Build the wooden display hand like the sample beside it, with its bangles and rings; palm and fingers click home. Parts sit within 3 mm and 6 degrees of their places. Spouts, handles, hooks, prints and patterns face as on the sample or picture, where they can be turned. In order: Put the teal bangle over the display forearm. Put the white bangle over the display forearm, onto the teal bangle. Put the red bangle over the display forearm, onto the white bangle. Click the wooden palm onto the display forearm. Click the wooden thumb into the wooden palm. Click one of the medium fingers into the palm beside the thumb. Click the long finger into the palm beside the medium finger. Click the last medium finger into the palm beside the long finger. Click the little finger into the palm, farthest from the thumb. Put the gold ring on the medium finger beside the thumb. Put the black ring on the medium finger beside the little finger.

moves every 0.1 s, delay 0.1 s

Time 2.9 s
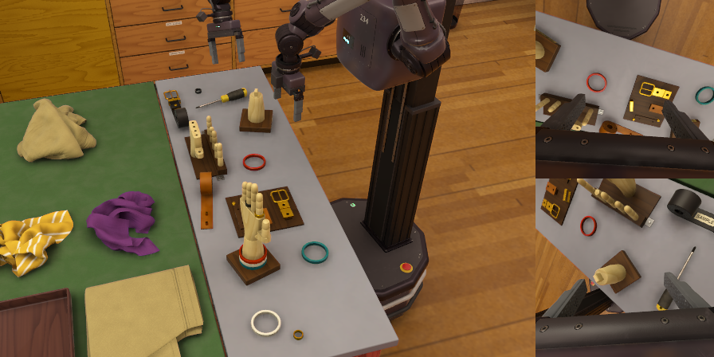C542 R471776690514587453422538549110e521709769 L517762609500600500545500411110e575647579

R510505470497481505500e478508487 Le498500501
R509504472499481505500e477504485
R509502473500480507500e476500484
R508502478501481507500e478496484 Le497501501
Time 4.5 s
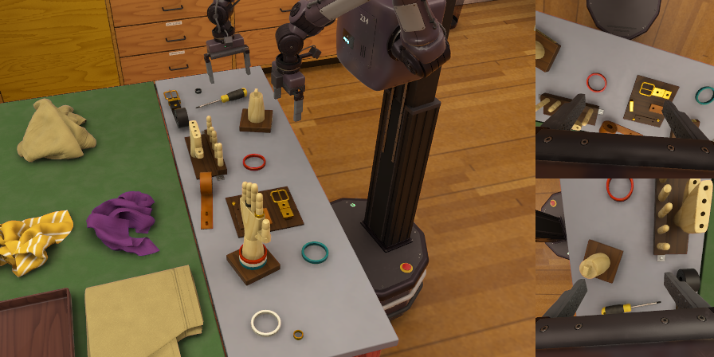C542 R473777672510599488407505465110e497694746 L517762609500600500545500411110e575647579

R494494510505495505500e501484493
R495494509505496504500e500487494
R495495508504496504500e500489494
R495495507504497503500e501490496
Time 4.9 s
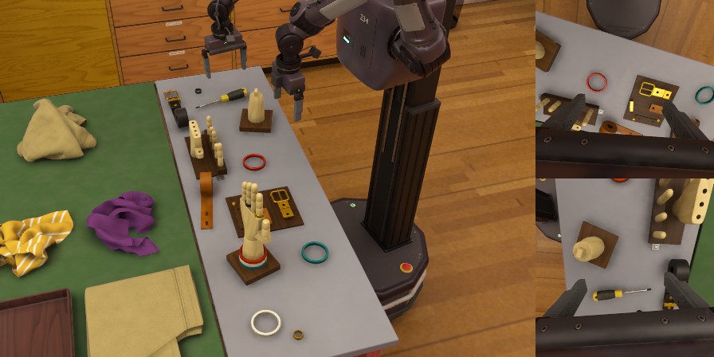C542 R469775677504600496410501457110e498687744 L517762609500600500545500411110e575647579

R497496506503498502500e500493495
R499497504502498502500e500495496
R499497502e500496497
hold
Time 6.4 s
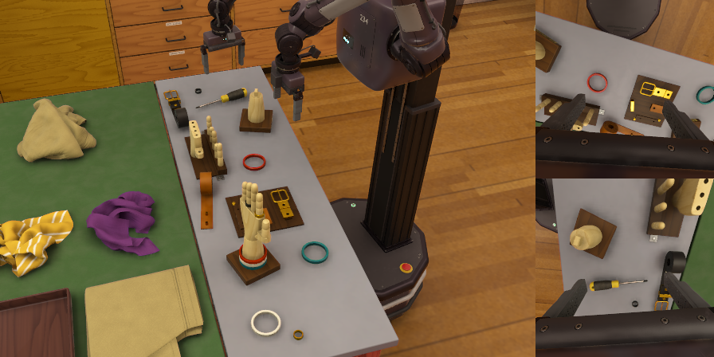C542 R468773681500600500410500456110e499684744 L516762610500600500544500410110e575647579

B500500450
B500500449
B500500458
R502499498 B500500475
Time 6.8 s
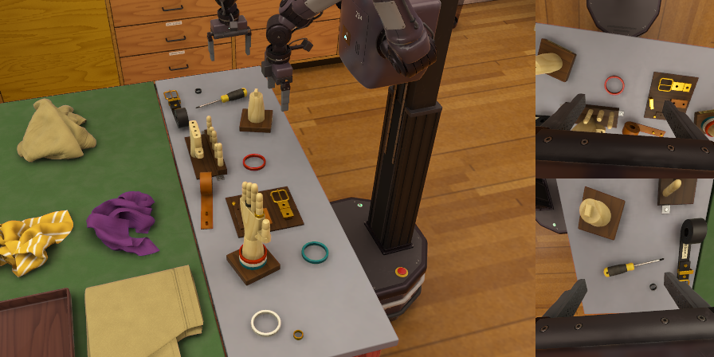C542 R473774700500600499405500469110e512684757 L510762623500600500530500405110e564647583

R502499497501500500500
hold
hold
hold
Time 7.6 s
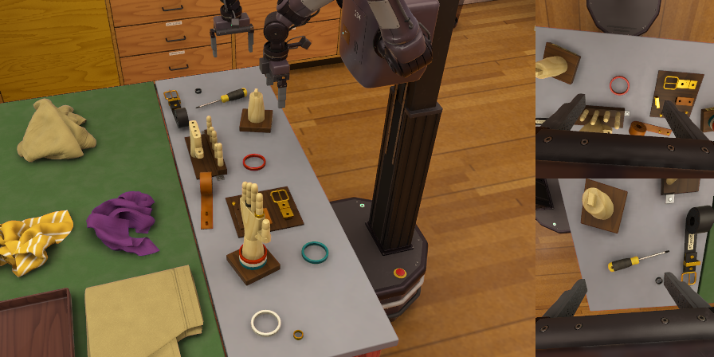C542 R474774703500600500404500472110e516684760 L509762625500600500528500404110e560647585

L503503493
L505506486
L508512476500497499500e496509478
L511517466501493498500e494514467
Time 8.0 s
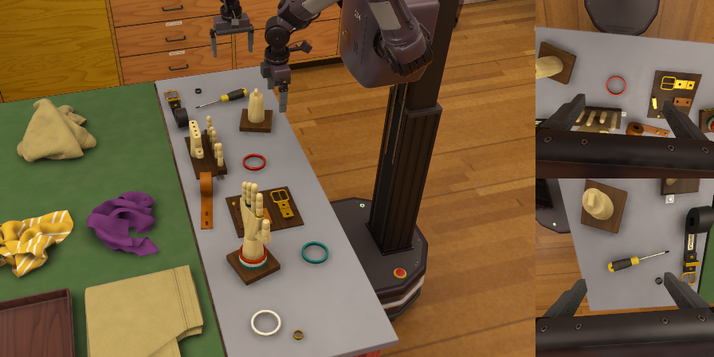C542 R474774703500600500404500472110e516684760 L510764621500600500528500404110e561647583

L514520460502485496500e494521457
L515521459503477493500e495531448
L515521461504473492500e500539444
L513519464505472493500e508543445
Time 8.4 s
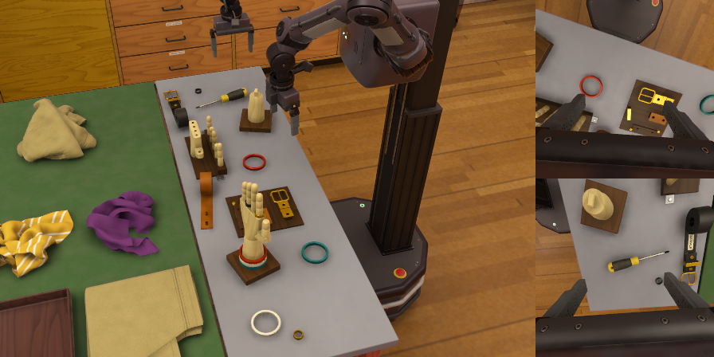C542 R474774703500600500404500472110e516684760 L516773604508600505553500415110e559657564

L513518466506472493500e516547447
L512518466506473494489e523549452
L511519465507473495500e531550458
L511519465508472495500e538551464
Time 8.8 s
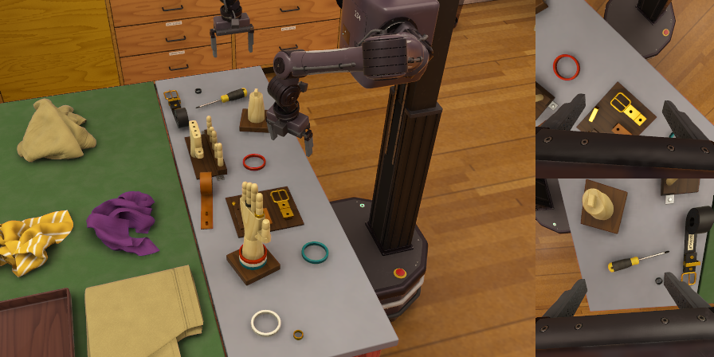C542 R474773703500600500404500472110e516684760 L521782589513597520584500445110e567677540

L511518466508472496500e542550472
L510518466508472497500e546546479
L509518466508472499500e545540489
L508518466508473500500e544532495
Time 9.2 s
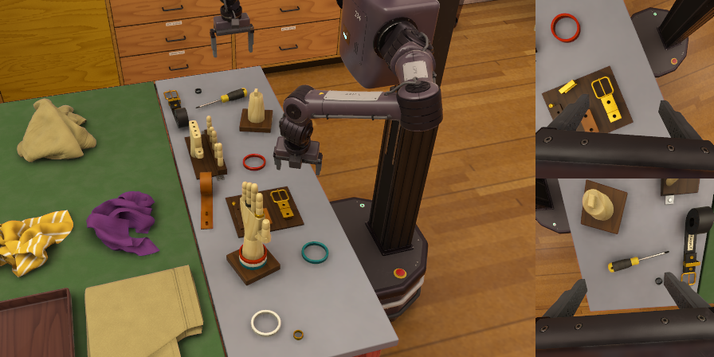C542 R474773703500600500404500472110e516684760 L526790573505593537599500486099e587700527

L508518466509473500500e542525499
L508517466509472501500e541519503
L507517465509472503500e539515506
L507518464508472504500e535510507
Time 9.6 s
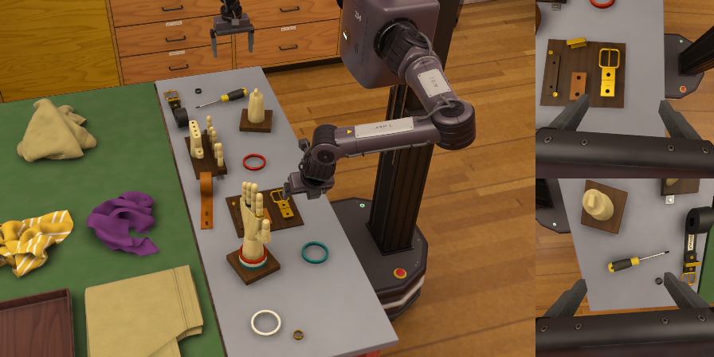C542 R474773703500600500404500472110e516684760 L529799558486587548596500529099e608712527

L507519462507473504500e530506507
L507520460507476504500e521501508
L509521461504483503500
L508520465502491502500
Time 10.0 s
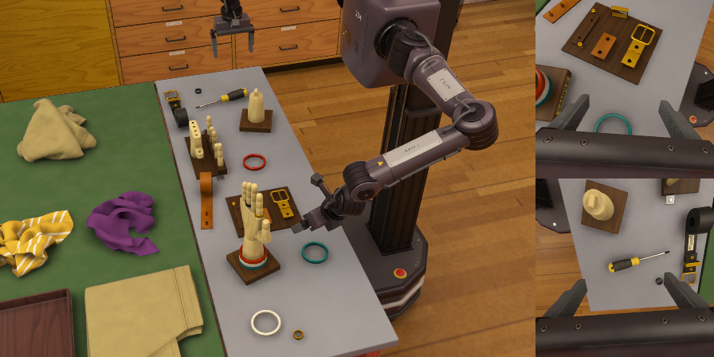C542 R474773703500600500404500472110e516684760 L533808540462580547578500563099e621715530

L506518477501496501500
L503513489
L502506497
hold
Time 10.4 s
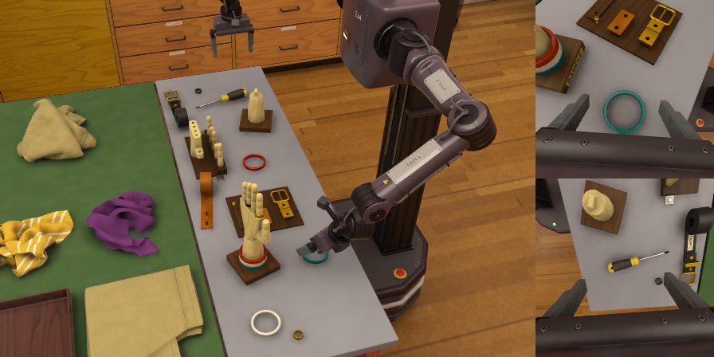C542 R474773702500600500404500472110e516684760 L535815531459578546574500567099e619715530

hold
hold
hold
L501498502
hold
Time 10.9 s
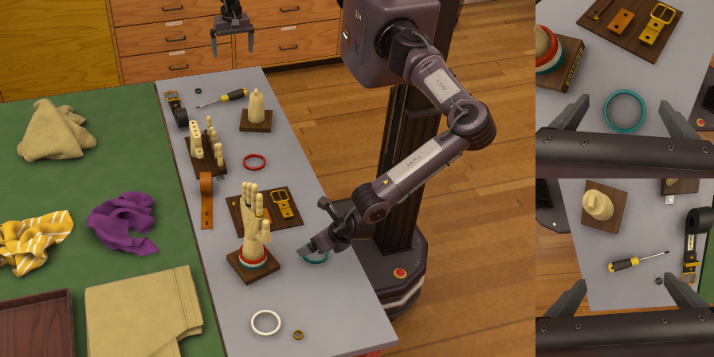C542 R474773702500600500404500472110e516684760 L535815531459579546574500567099e619715530

hold
hold
L501503502
L501509502
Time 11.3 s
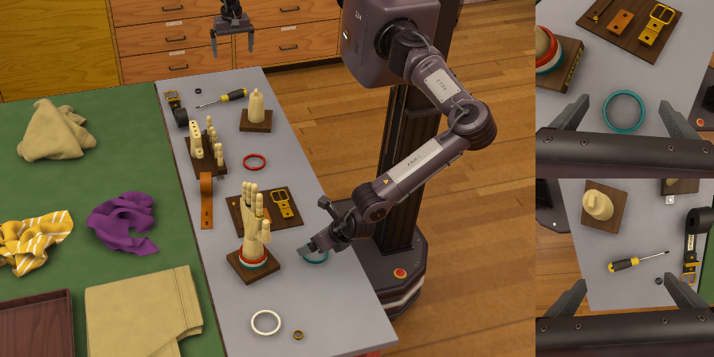C542 R474773703500600500404500472110e516684760 L535815531459579546574500567099e620715530

L501515502499500500500
L501517502
L501514501
L501509501
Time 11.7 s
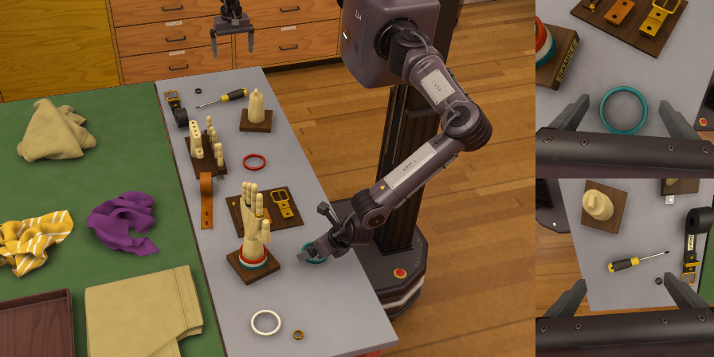C542 R474773702500600500404500472110e516684760 L535822532459579546574500567099e616715529

L501504501
hold
hold
L501499501500500500468
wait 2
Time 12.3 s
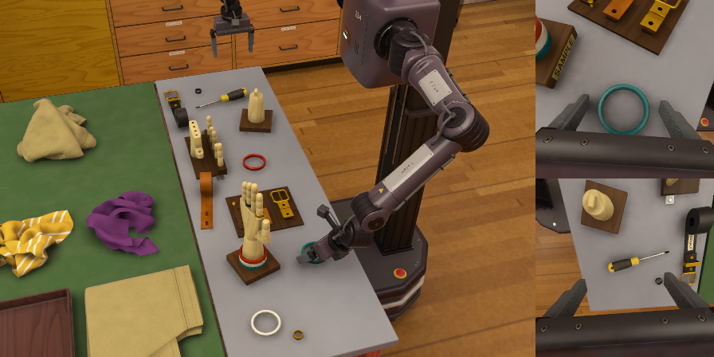C542 R474773703500600500404500472110e516684760 L535824532459579546574500567099e614715528

hold
hold
hold
hold
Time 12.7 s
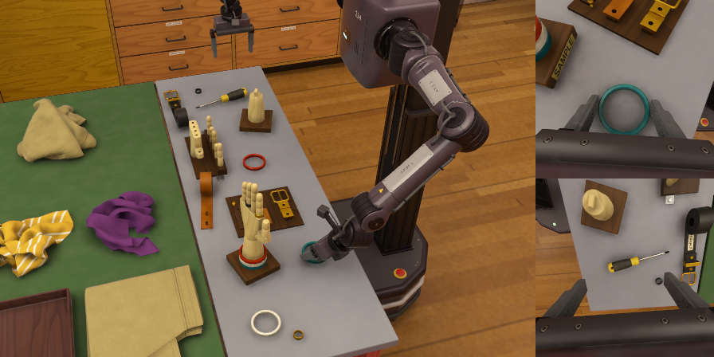C542 R474773703500600500404500472110e516684760 L535824532459579546574500567072e614715528

L500499501500500500494
hold
hold
hold
L501493501
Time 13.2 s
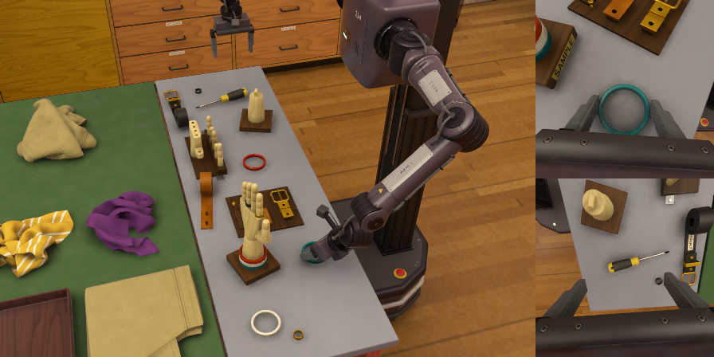C542 R474773703500600500404500472110e516684760 L535824532459579546574500567072e614715528

L501485502
L499476506
L497469514
L493470528
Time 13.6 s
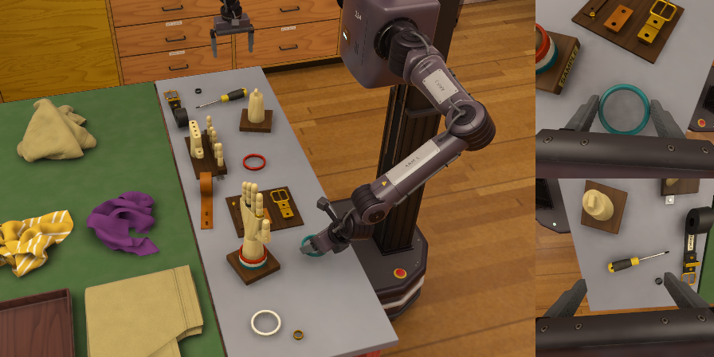C542 R474773702500600500404500472110e516684760 L535816533459579545574500567072e618714529

L489474541
L487480548
L487485551
L487488551500501501500
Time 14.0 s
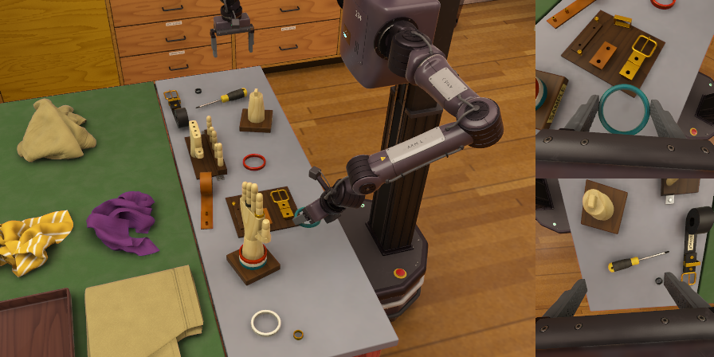C542 R474773703500600500404500472110e516684760 L529806551459579545574500567072e624714531

L487488551
L487488551
L487489551
L487489552
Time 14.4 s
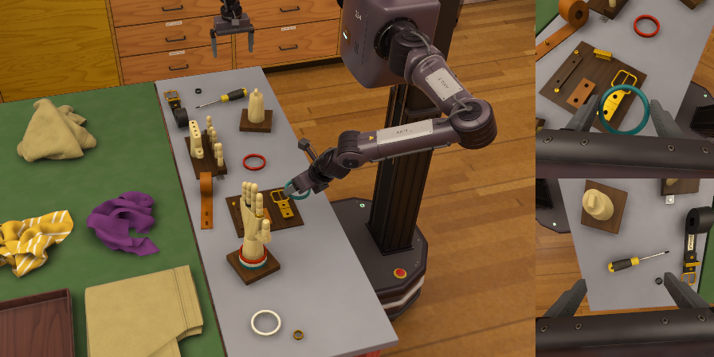C542 R474773703500600500404500472110e516684760 L523801574459579545575501566071e620714530

L487488551
L487488551
L487489551
L488489551
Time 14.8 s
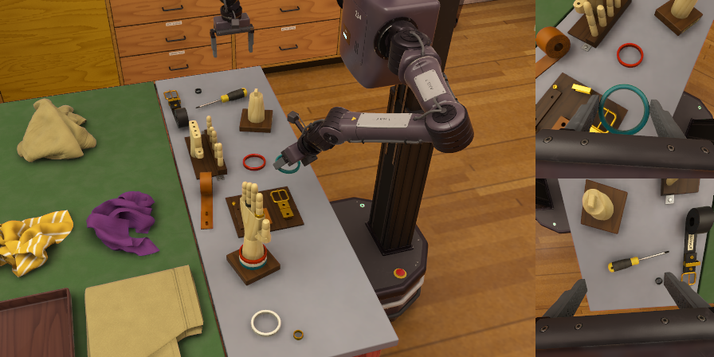C542 R474773703500600500404500472110e516684760 L516796597459579546575501566071e606714526

L487488550e444498502
L487489550500501500500e439496506
L488489551e438498512
L488488551e438498518
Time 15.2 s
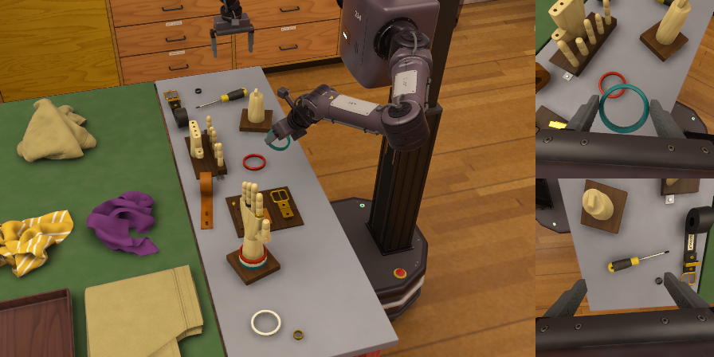C542 R474773703500600500404500472110e516684760 L510792619459579546575501566071e581713527

L487488551e439498526
L487488551e442498533
L488489551e446496537
Re499500498 L488489550e452495540
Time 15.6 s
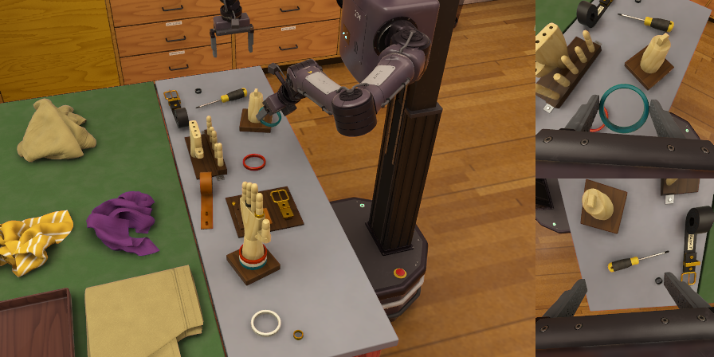C542 R474774703500600500404500472110e516683760 L503787642460579546575501566071e554712538

L488489550e456495544
L488490550e462497546
Re498501498 L487490550e468498547
L489498546e474503545
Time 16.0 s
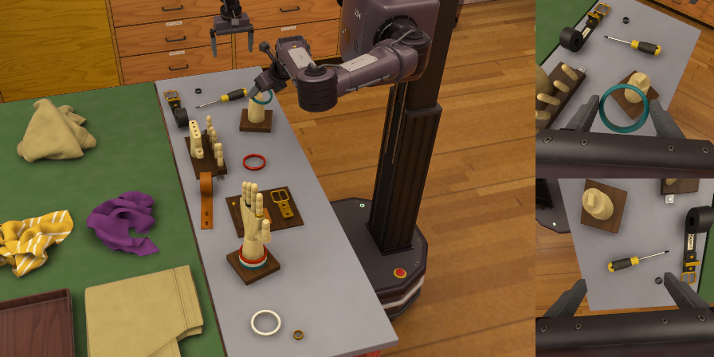C542 R474773703500600500404500472110e516683760 L496783665460579546575500566071e534710557

L491504539e481506538
L495508524501501501500e490507522
L499511510
L501507501
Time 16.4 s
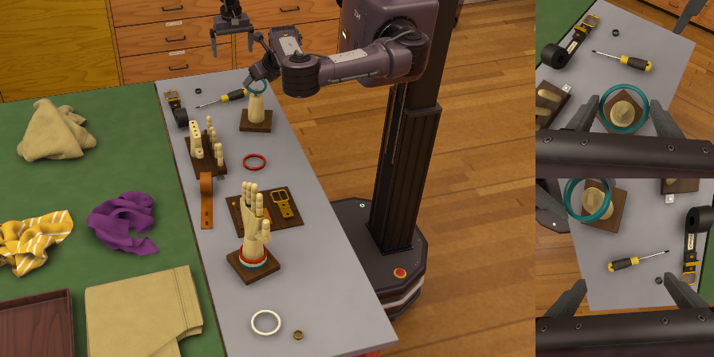C542 R474774703500600500404500472110e516684760 L492785679459579546576501565071e525712573

L501501499
hold
hold
hold
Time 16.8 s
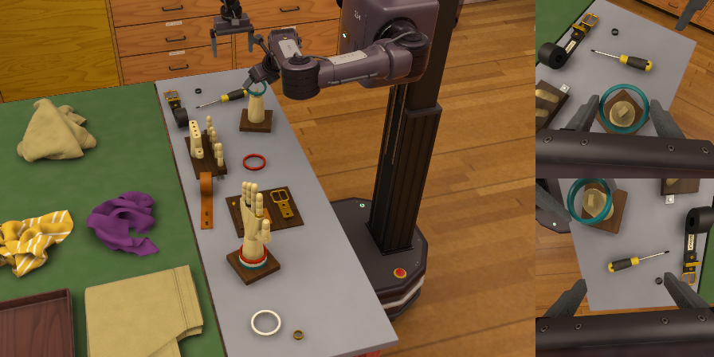C542 R474773703500600500404500472110e516684760 L492787680459579547576501565071e525713574

hold
L502499498
L502499497
hold
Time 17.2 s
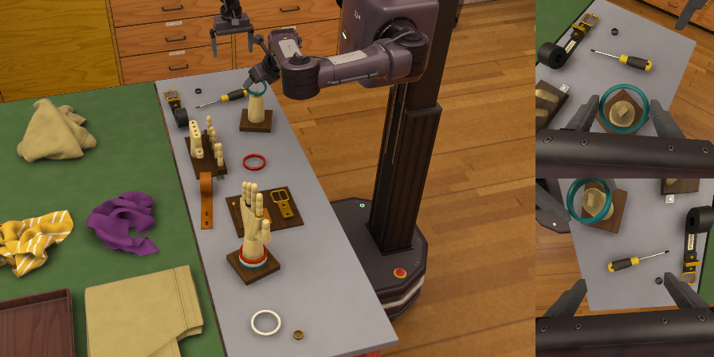C542 R474774703500600500404500472110e516684760 L492787679459579547576501565071e525713574

hold
hold
L502501499500499500500
L502504498
L502507498
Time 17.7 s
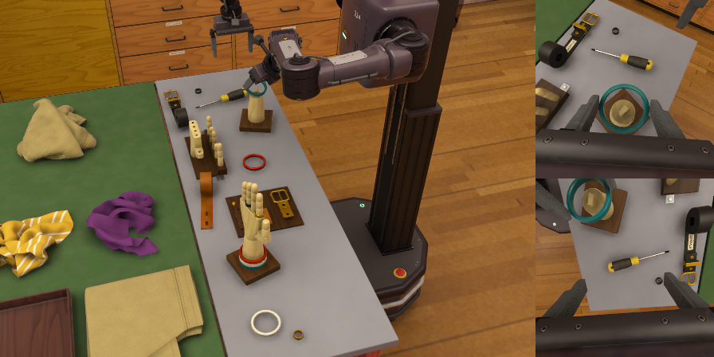C542 R474774703500600500404500472110e516684760 L493787679459579546575500566071e525713574

L501511499
L501521499
L502529499
L501534499
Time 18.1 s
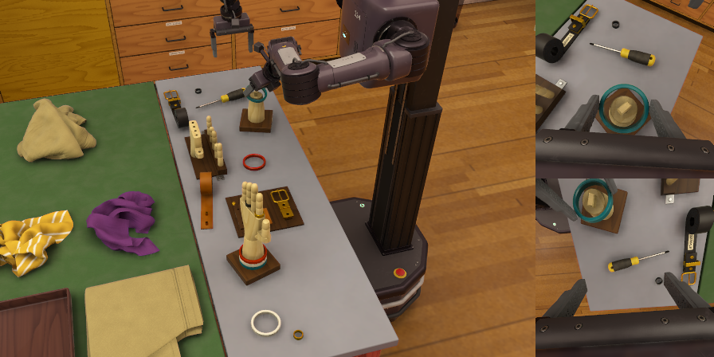C542 R474774703500600500404500472110e516684760 L493795679459579546575501566071e525717574

L501535499500500500500
L502531499
L501524499
L501518500
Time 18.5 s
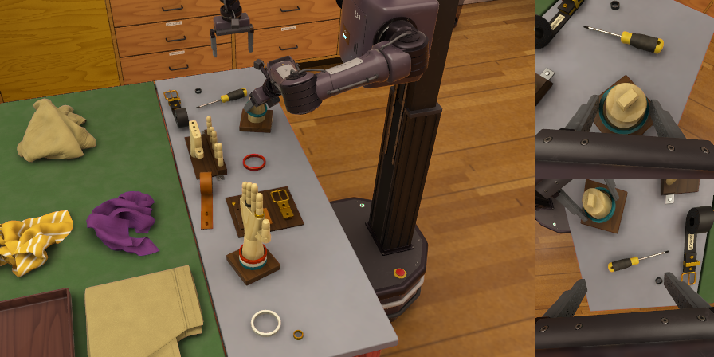C542 R474774703500600500404500472110e516684760 L493810679459579546575500566071e526725575

L502514499
L502512499
L501509499500500500524
L502505499
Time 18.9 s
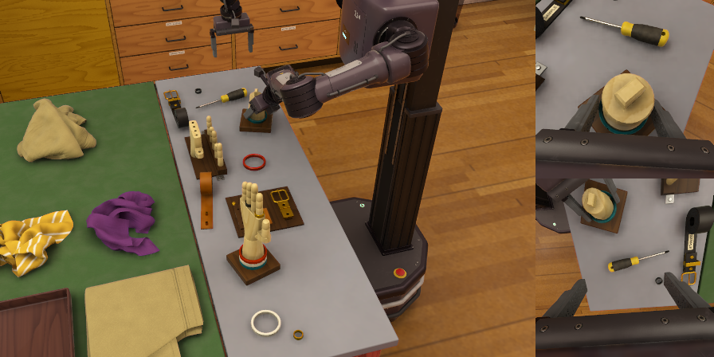C542 R474774703500600500404500472110e516684760 L492816679459578546575500566071e526729576

hold
L501500499
hold
hold
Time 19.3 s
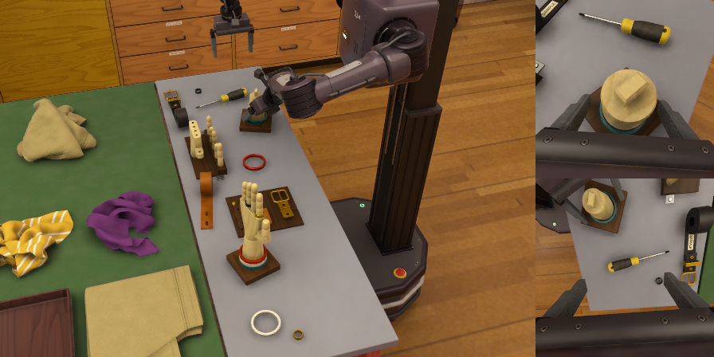C542 R474774703500600500404500472110e516684760 L493817679459579546575500566095e526730577

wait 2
L504494496
L508487491
L512478483
L516472474
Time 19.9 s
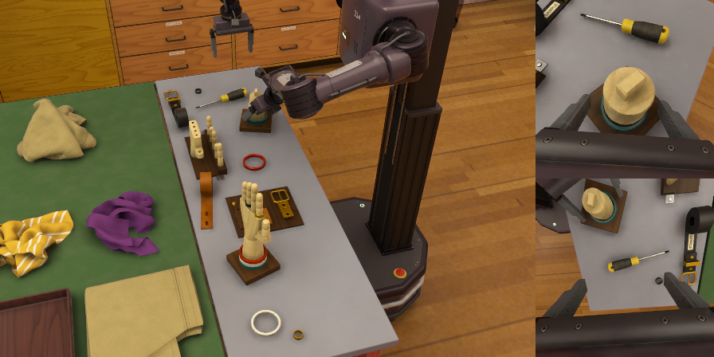C542 R474774703500600500404500472110e516684760 L494814677459579546575500566095e527728574

L518471464500499500500e513476466
L519474457500498500500
L518478454500497500500
L516482451500496499500
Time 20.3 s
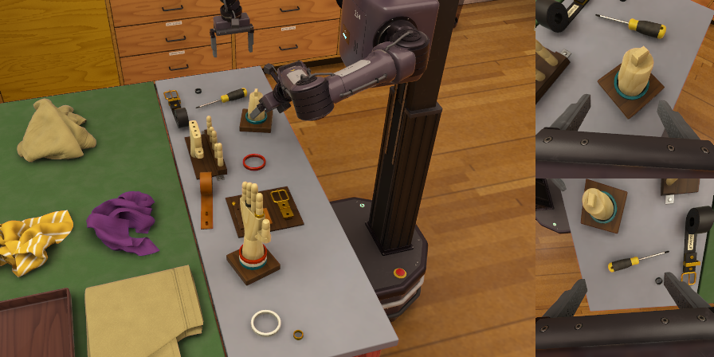C542 R474773703500600500404500472110e516684760 L502802662458579546574500567095e533719559

L514486449500495499500
L513489447500494500500
L512492446500493500500
L512494447500493500500e558492467
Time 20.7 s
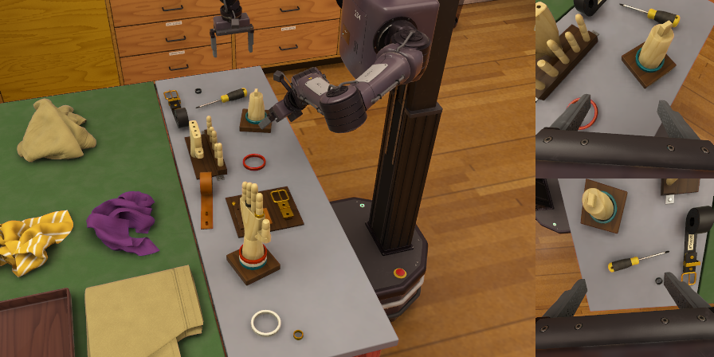C542 R474774703500600500404500472110e516684760 L508796640455579542569500573095e552713539

L512496446500493500500e564493472
L511497446500493500500e570499478
L510498446500493500500e575507486
L509500446499493500500e571509494
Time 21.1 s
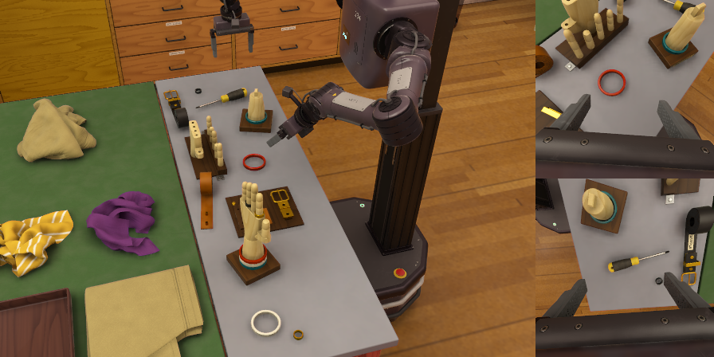C542 R474774703500600500404500472110e516684760 L513793616451579538561500579095e581711527

L509502445499493500500
L508502445500493500504
L508502445500493500500
L508503445500493500500e544503513
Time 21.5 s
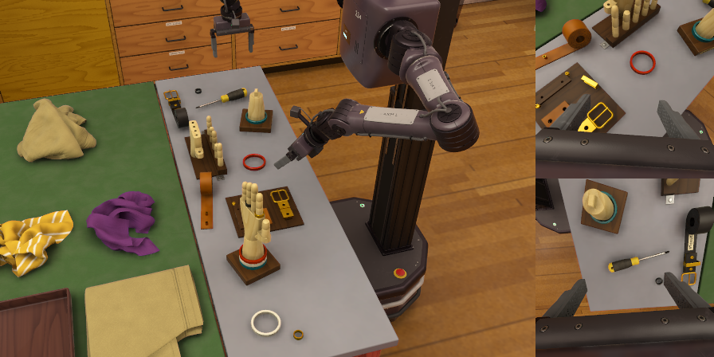C542 R474773703500600500404500472110e516684760 L517794592447579532552500585095e612714528

L508503446500493500500e536506514
L508503446499493500500
L508503446499493500500
L508504446500493500500
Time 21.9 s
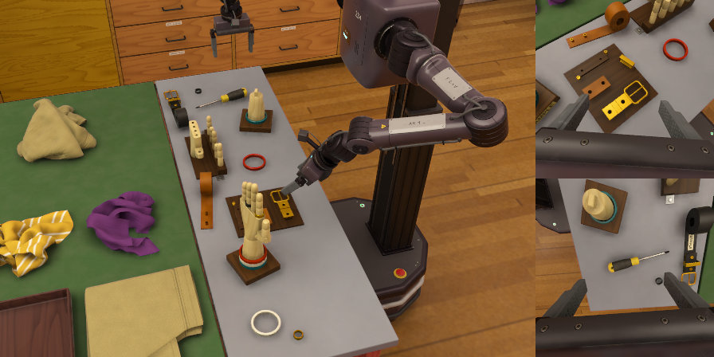C542 R474773703500600500404500472110e516684760 L521795567444579526543500590099e630715534

L507503446500493500500e510502506
L507503447500493500500e508503505
L508503446500493500500e503502502
L507503446499493500500e498500498
